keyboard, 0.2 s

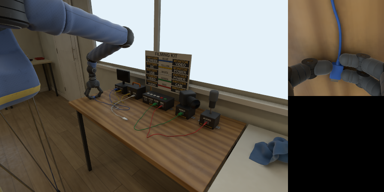R -446 539 1269, -7 100 7, -84 -2 -54, 12, tips 0 -17 156, 15 14 157, -15 19 159. Base. Camera 540, 0 38 92, 100 1 0

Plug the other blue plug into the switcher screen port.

> r10 x12 thumb 0 1 0 index 0 -1 0 middle 0 -1 0
